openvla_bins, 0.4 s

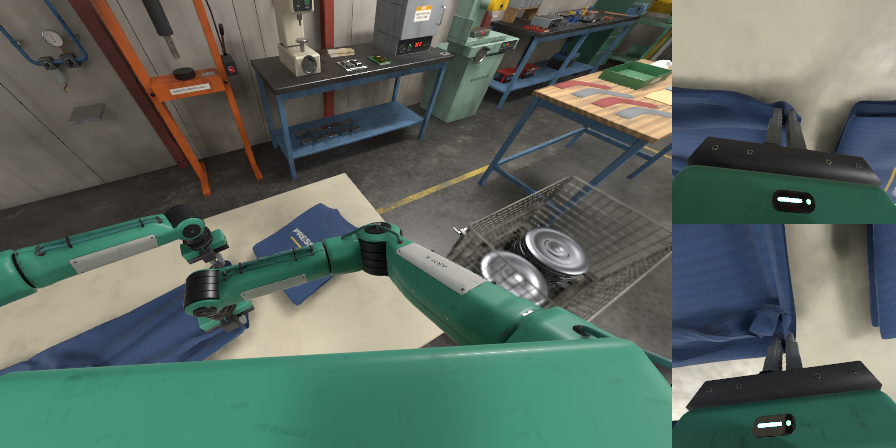R -262 264 612, -1 62 79, 86 -39 32, 6. L -379 124 725, 0 62 79, 86 -40 32, 7. Base. Head -3 52. Camera 1499, 0 -62 -79

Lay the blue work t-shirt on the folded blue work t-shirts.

147 103 109 128 126 124 11 144 105 108 128 126 125 13 128 128 128 128 128
